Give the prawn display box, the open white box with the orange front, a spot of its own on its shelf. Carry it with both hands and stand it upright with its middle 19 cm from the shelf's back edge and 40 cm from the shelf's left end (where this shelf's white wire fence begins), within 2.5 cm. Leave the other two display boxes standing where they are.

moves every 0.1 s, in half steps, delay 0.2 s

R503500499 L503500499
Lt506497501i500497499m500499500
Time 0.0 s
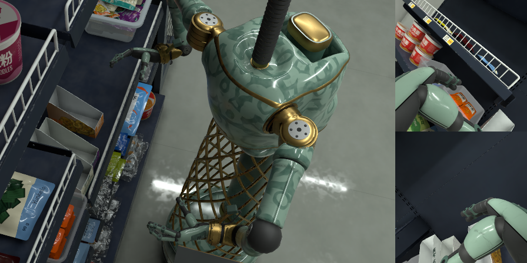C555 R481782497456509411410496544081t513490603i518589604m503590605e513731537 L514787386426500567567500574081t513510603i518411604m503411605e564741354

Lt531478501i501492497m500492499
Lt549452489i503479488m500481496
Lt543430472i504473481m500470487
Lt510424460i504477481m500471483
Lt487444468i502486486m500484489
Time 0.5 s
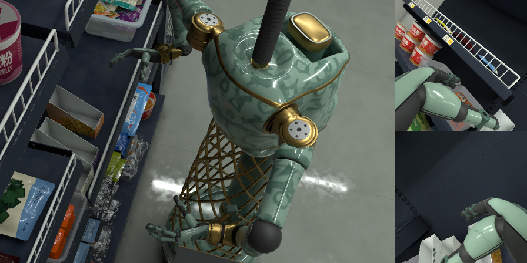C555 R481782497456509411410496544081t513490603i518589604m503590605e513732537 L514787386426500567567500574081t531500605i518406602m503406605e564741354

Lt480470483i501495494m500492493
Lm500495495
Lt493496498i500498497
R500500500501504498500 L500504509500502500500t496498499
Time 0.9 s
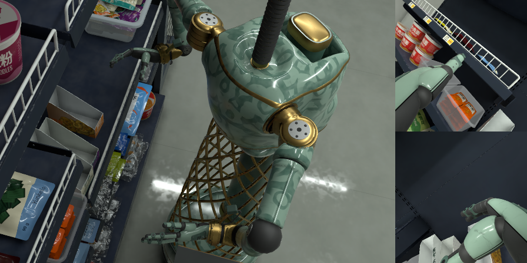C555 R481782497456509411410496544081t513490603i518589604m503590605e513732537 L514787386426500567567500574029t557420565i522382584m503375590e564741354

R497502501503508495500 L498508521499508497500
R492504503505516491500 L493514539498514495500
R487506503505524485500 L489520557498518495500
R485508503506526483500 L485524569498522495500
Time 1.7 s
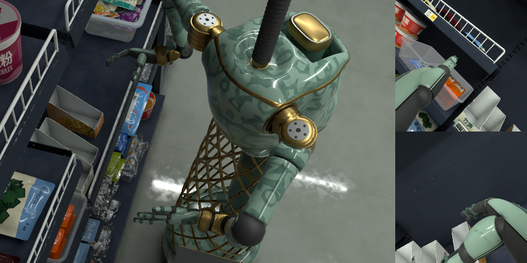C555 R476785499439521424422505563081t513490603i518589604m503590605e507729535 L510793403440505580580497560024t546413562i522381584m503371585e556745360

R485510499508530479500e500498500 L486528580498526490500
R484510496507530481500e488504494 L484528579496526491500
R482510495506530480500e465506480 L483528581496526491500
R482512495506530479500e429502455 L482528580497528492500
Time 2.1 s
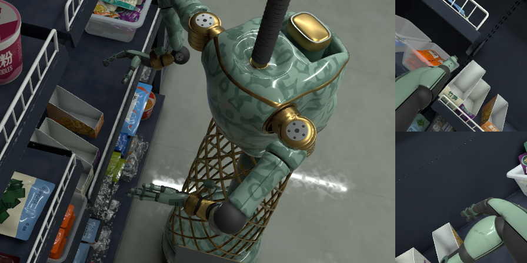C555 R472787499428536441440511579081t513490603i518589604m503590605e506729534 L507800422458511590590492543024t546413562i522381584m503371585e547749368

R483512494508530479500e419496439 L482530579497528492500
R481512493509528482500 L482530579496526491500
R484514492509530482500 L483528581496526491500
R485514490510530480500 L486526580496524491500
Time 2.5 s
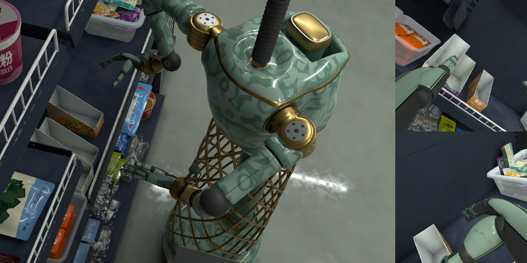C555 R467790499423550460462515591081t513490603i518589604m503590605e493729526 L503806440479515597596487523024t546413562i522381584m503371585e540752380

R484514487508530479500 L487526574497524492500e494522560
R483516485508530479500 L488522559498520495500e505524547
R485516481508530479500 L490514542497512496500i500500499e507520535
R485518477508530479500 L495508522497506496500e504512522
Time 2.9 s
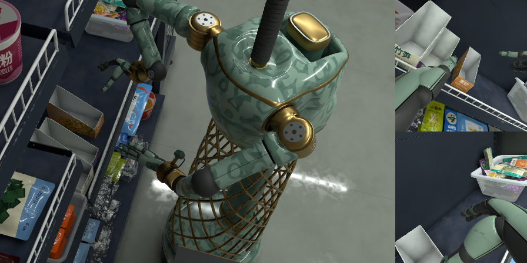C555 R463794497425563480485512598081t513490603i518589604m503590605e485729516 L500812458499518598598481505024t546413562i522381584m503371585e537756393

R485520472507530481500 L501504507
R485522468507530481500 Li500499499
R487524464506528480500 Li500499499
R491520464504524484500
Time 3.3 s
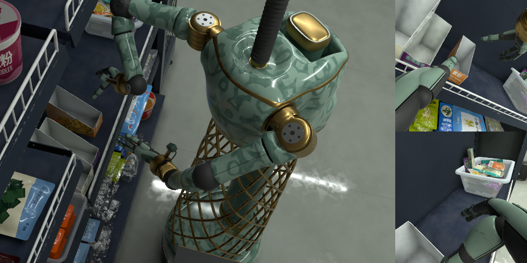C555 R458798493433574501509507599081t513490603i518589604m503590605e478729505 L498815464505519598598478499023t546413562i522383586m503371585e538759398

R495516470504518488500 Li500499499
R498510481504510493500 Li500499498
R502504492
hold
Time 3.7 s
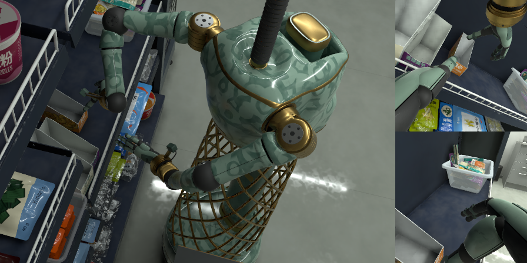C555 R456803486444581515527501596081t513490603i518589604m503590605e475732493 L498815464505519598598478499024t546413562i522382585m503371585e538759398

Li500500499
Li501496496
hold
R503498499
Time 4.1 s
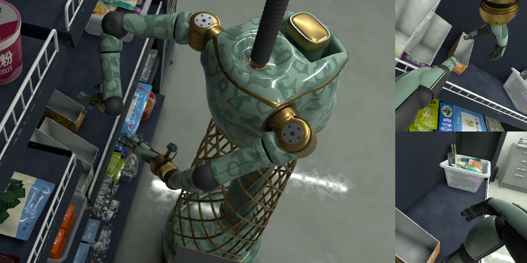C555 R456804485445582517529500596081t513490603i518589604m503590605e475732491 L498815464505519598598478499023t546413562i522384586m503371585e538759398

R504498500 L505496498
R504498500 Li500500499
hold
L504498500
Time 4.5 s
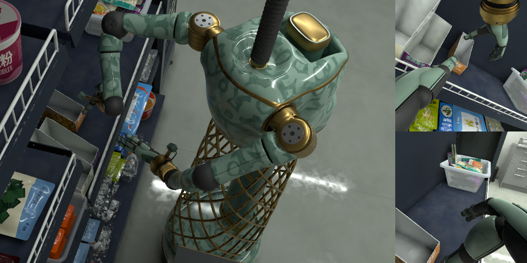C555 R456804485445582517528500596081t513490603i518589604m503590605e475732491 L498815464505519598598478499024t546413562i523380583m503371585e538759398

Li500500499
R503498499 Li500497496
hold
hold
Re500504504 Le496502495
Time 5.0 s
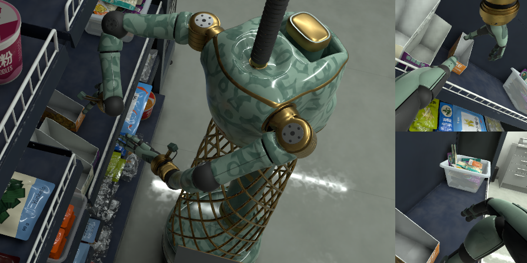C555 R456804485445582517529500596081t513490603i518589604m503590605e475732492 L499815464505519598598478499023t546413562i522383585m503371585e538758398

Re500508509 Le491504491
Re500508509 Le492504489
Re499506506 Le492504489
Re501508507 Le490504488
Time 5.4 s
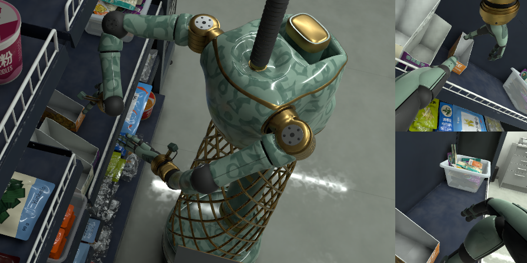C555 R456804485445582517528500596081t513490603i518589604m503590605e475733492 L499815464505519598598478499024t546413562i522382584m503371585e537759396

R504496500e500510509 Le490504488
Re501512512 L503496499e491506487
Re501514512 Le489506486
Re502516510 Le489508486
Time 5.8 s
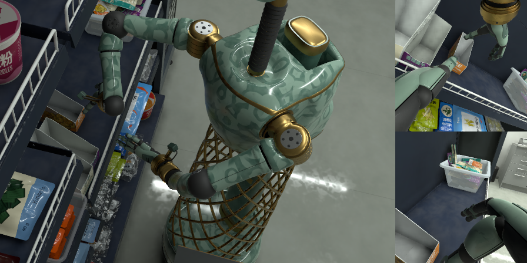C555 R456804485445582516528500596081t513490603i518589604m503590605e475735494 L499815464505519598598478499024t546413562i522382584m503371585e535760393

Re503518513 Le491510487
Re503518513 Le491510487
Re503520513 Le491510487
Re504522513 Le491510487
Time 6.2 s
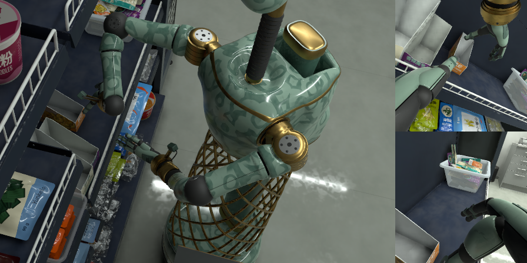C555 R456803485445582516528500596081t513490603i518589604m503590605e476738497 L499814464505519598598478499024t546413562i522382584m503371585e533761390

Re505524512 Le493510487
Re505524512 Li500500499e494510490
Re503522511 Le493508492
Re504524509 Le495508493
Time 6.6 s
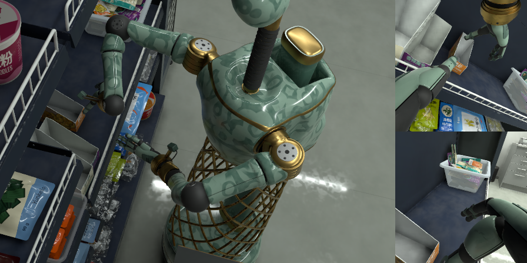C555 R456803485445582516528500596081t513490603i518589604m503590605e477743500 L499814464505519598598478499024t546413562i522381584m503371585e532763386

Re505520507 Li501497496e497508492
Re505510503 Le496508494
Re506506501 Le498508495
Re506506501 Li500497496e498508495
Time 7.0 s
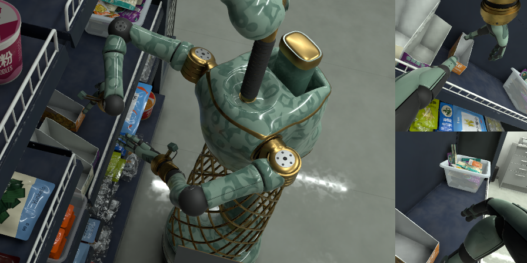C555 R456804485445582516528500596081t513490603i518589604m503590605e478748503 L499814464505519598598478499023t546413562i522383586m503371585e531765385

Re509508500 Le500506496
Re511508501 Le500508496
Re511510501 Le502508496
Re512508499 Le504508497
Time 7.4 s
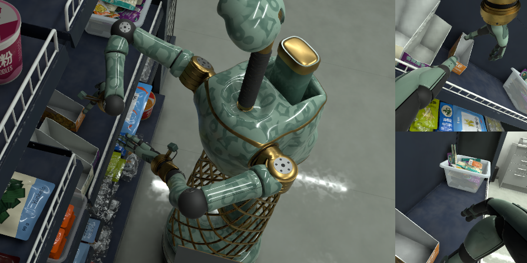C555 R456804485445582516528500596081t513490603i518589604m503590605e480749503 L499814464505519598598478499024t546413562i522382585m503371585e530766383

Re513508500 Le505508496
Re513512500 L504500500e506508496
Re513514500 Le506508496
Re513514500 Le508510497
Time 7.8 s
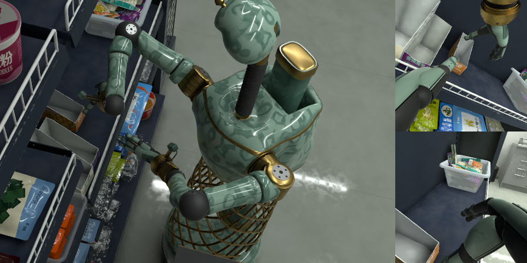C555 R456804485445582516528500596081t513490603i518589604m503590605e483751503 L499814464505519598598478499024t546413562i522382585m503371585e531767383

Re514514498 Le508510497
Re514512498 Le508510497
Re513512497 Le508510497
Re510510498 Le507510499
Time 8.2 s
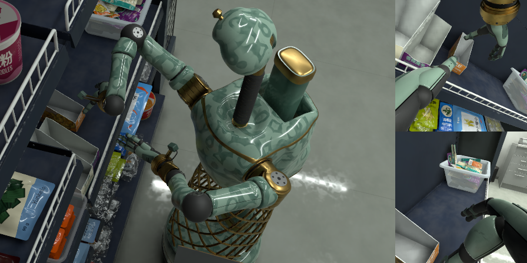C555 R456803485445582517528500596081t513490603i518589604m503590605e486754504 L499814464505519598598478499024t546413562i522382584m503371585e533768382

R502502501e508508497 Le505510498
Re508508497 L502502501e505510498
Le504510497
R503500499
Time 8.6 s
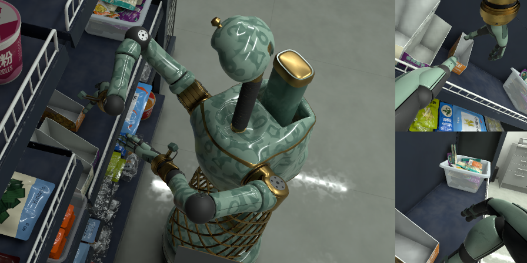C555 R456804485445582517528500596081t513490603i518589604m503590605e489756504 L499814464505519598598478499024t546413562i522382584m503371585e535769382

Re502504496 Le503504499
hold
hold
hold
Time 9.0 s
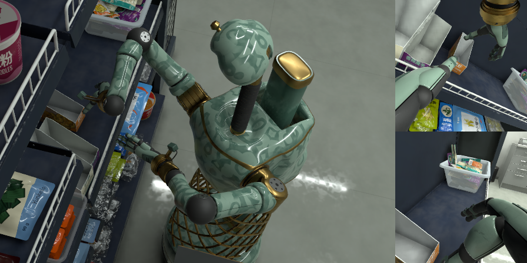C555 R456804485445582517528500596081t513490603i518589604m503590605e490757504 L499814464505519598598478499024t546413562i522381584m503371585e535769382

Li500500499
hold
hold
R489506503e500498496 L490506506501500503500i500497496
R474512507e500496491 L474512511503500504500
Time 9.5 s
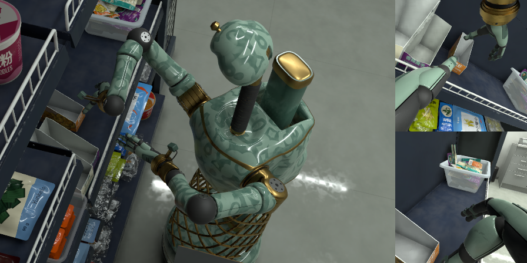C555 R456804485445582517528500596081t513490603i518589604m503590605e490757504 L499814464505519598598478499023t546413562i522383586m503371585e536769382

R456520511498498499500e497496487 L454516519504498505500
R442528517e494496481 L441520528505498507500
R431532521500498500500e487504478 L432526533507498508500
R429536520499496502500 L427528533507496508500
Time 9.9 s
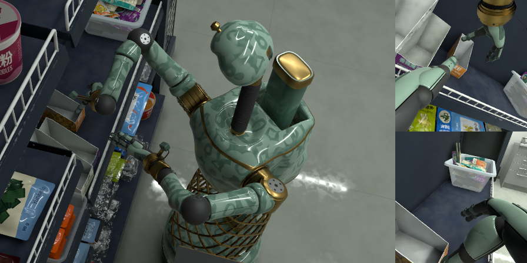C555 R448807487445582516528500596081t513490603i518589604m503590605e490756502 L491817467504517599598481499024t546413562i522382585m503371585e533775384

R437540517 L436522528507496508500
R450544515 L450518524505496507500
R465540511 L461514518504496505500e494558533
R476534508 L471510512503498504500e500542527
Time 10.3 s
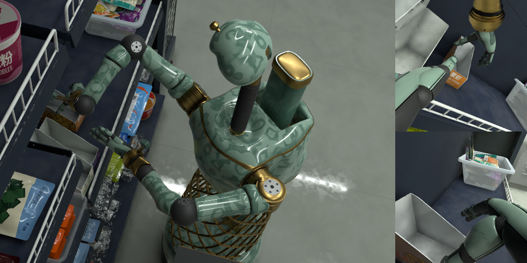C555 R433816491445582515527501596081t513490603i518589604m503590605e487759499 L476822474502512599599487499024t546413562i522382585m503371585e528792390

R482530504 L487506504501498503500e501526516
R486526502
R493514501 L504498500
hold
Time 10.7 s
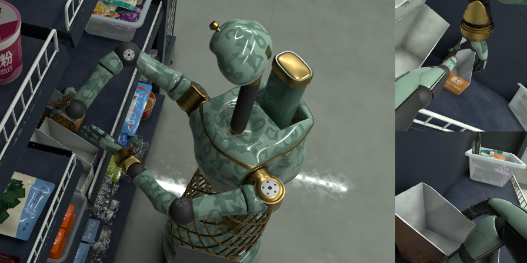C555 R428823493445582515526501596081t513490603i518589604m503590605e483764496 L470824477501510599599489500024t546413562i522382585m503371585e527801395

R504500500
hold
hold
hold
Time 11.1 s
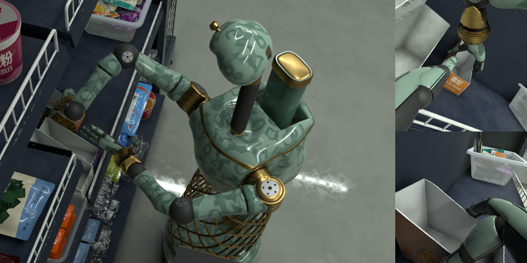C555 R427825493445582514526501596081t513490603i518589604m503590605e482765495 L470824477501510599599489500024t546413562i522382584m503371585e527801395

hold
L509498500
hold
L508498502
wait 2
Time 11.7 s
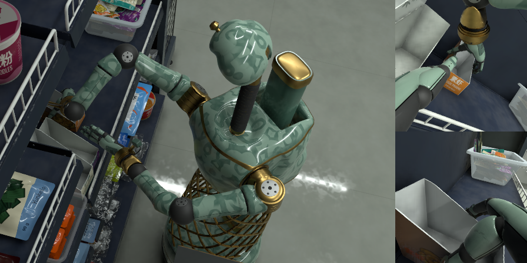C555 R427825493445582514526501596081t513490603i518589604m503590605e482765495 L470824477501510599599489500024t546413562i522382584m503371585e527800395

Rt500505501i500495501m500495500
hold
Ri500494501m500495500
Rt500506500i500495500m500495500
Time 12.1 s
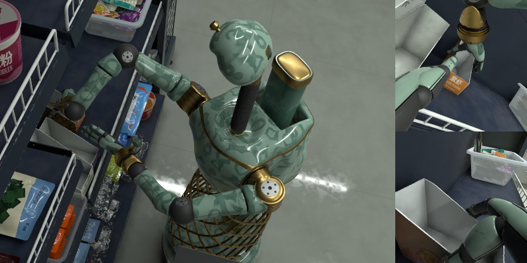C555 R427825493445582514526501596081t513492604i518586605m503587605e482765495 L470824477501510599599489500024t546413562i522381584m503371585e527800395

Rt500506500i500495500m500495500 Li500500499
Ri500496500m500495500
Rt499500500i500501500m500495500
Rt500499500m500495500 Li501497496
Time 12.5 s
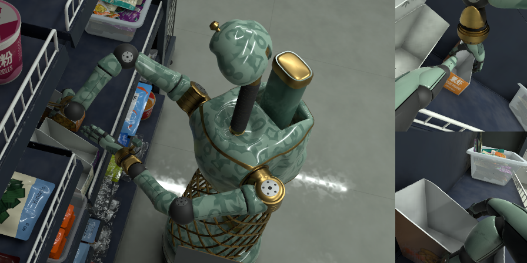C555 R427825493445582514526501596069t513499604i518580605m503581605e482765495 L470824477501510599599489500024t546413562i522382585m503371585e527800395

Rt500503500i500499500m499500500
Rt501509501i500496500m499500500
Rt501513501i500493501m500499500
Rt500513501i500493501m501496500
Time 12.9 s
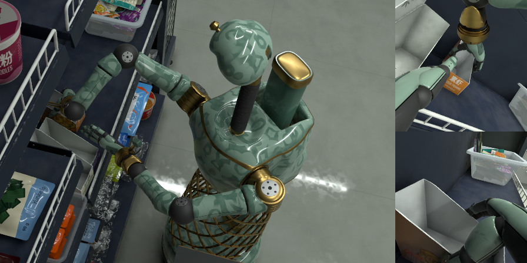C555 R427825493445582514526501596068t513499604i518580605m503579605e482765495 L470824477501510599599489500023t546413562i522382585m503371585e527800395

Ri500492501m501495500e500496487
Re504480466
Rm500495500e508472450
Re509474442
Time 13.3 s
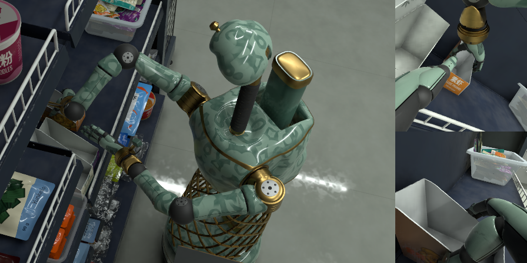C555 R427825493445582514526501596064t513502605i518579606m504579605e482764495 L470824477501510599599489500024t546413562i522382585m503371585e527800395

Re511480438
Re511486438
Re509492437
Re509500437
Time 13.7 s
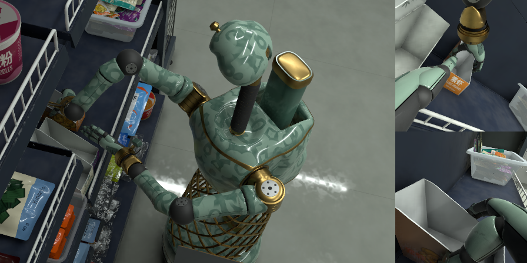C555 R427825493445582514526501596064t513502605i518578606m503579605e485758483 L470824477501510599599489500024t546413562i522382585m503371585e527800395

Re510506440
Re508512444
R510500494 L503500504
R518500487 L495502509500498500500
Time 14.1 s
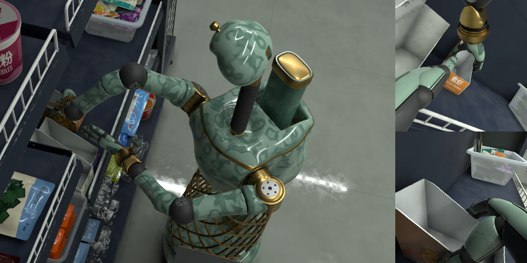C555 R427825493444582514526501596064t513502605i518578606m503579605e488756470 L470824477501510599599489500024t546413562i522382584m503371585e527800395

R521500486 L493504514
R519500485 L492504516500498500500
R513500488 L493504514e498512526
R507496495 L495502511e502512519
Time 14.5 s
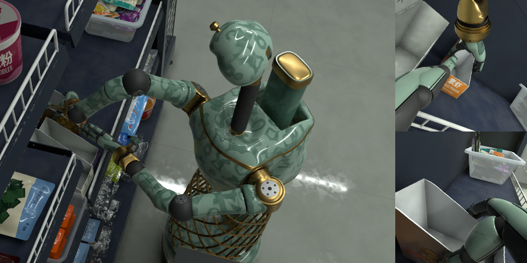C555 R429825491444582514526501596064t513502605i518578606m503579605e491755464 L468825479500510599599488501024t546413562i522382584m503371585e527802398

R505486498 L499486506496500495500i500498497e498494508
R506472501 L504466505493502492500
R516460513 L520452510493506492500m501502502
R530456524500498500500t502510500i499492500e528472512 L537450519493512492500
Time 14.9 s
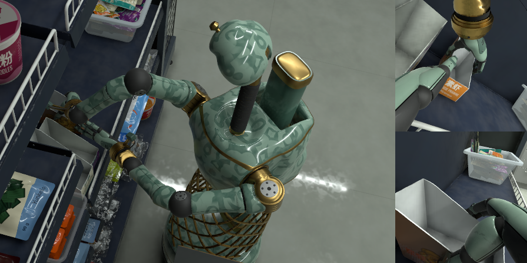C555 R430824489445582514526501596064t512502605i518578606m504579605e492754464 L466825481500511599599487502024t546413562i522382584m503370584e527803401

R545468539e516486504 L553466532496516495500m501502502e499484493
R556486549e529474510 L566486538500518500500e503524495
R560496553502498501500e528476512 L569498540504520505500m500502503e505536498
R560500555e526482506 L571504541508520506500e504530505
